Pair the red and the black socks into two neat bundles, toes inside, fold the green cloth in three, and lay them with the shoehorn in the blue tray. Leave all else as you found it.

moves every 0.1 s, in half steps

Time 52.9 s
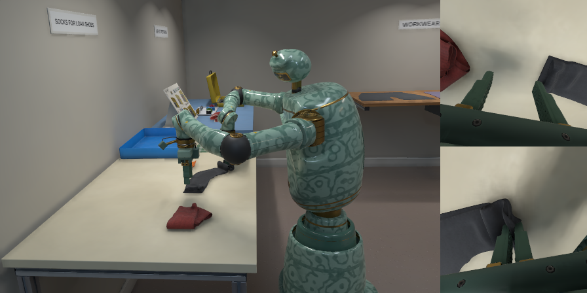C516 R501636651498600499587502549006e520569721 L466624571500600500507500600060e509579512

R449444467505490491500
R446450464505484491500
R444462459506476493500
R445478452506472493500
R451504447506470493500
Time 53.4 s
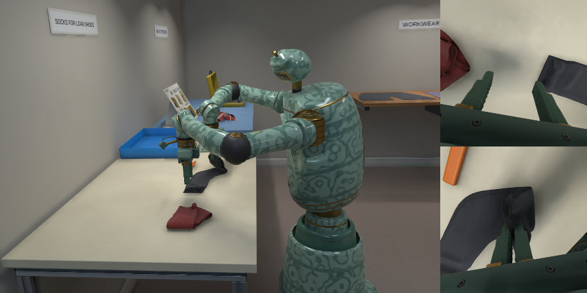C516 R486627640506600505576492565006e512561704 L466624571500600500507500600060e509579512

R458530446506472493500
R466544449507476495500
R472548453506480498500
R479542461504484498500
R484532472504488498509
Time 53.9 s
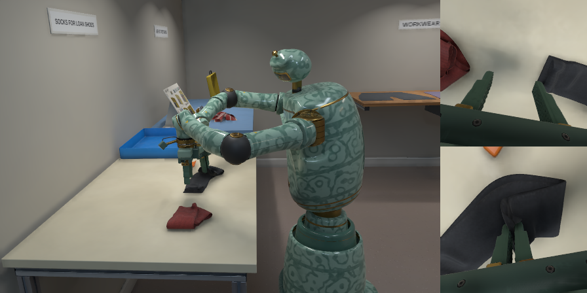C516 R478637628510599511562485577006e507566684 L466624571500600500507500600060e509579512

R488518481
R489506485501498502515
R492500486
R489500483499500503500
R482504467493500505500
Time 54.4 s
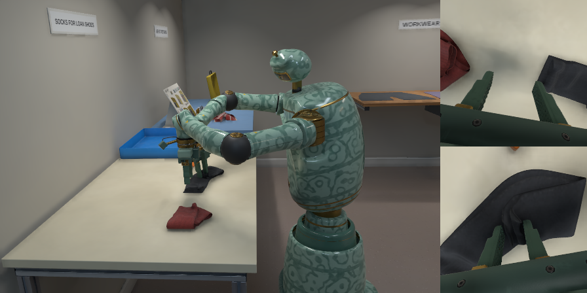C516 R474639622509599512560485579030e506568676 L466624571500600500507500600060e509579512

R475500456488500507500
R482464467485500511500
R490428491486500513503
R507428536489500509500
R518452573493500505504
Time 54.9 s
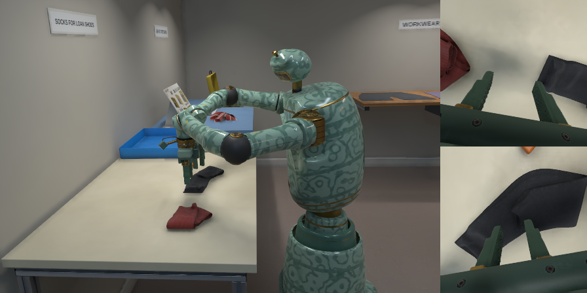C516 R471628620501600502561498580033e507564681 L466624570500600500507500600060e509579512

R521472597496500502500
R525484605499500498503
R527490606
R527490606502500499503
R525490607
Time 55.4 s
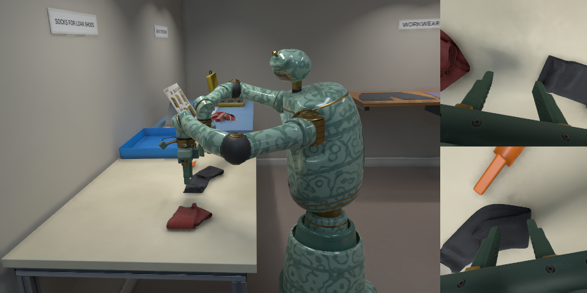C516 R478623650499600500560501580041e515559708 L466624571500600500507500600060e509579512

R526490608
R525492607
R525492607501500497505
R527490606
R527490606
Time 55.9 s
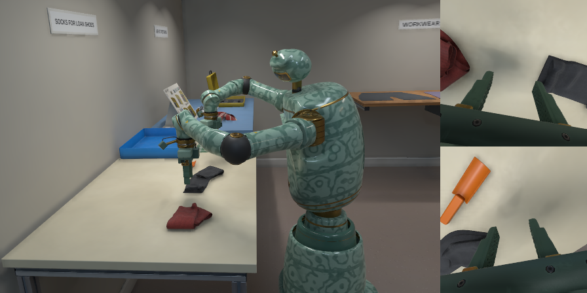C516 R485621678499600500560501580046e530557731 L466624571500600500507500600060e509579512

R526492602
R523492595502500499504
R520492578
R515494561
R510498535
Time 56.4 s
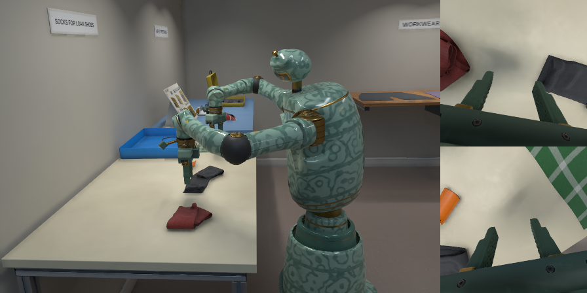C516 R490619698500600500560500580050e546559743 L466624571500600500507500600060e509579512

hold
hold
hold
R501498502 L505514522503500501500e494518511
L507532547504500500500
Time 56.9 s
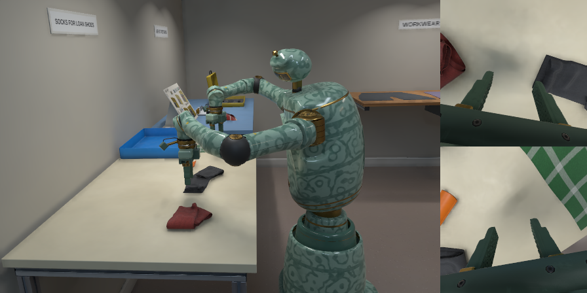C516 R491619699500600500560500580050e547559744 L466626574500600501507499600060e508580513

L508546566506500500500
L509554572509500501500
L509558562
L508556544504500500500
L504546524504500500500
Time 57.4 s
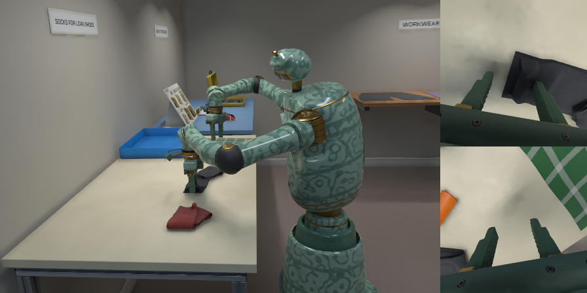C516 R491619699500600500560500580050e547559744 L468640588501600506506494600060e504590522

L502534510503500501496
L502518504
L502512506500502500489
L504512509
L503512512502500499489
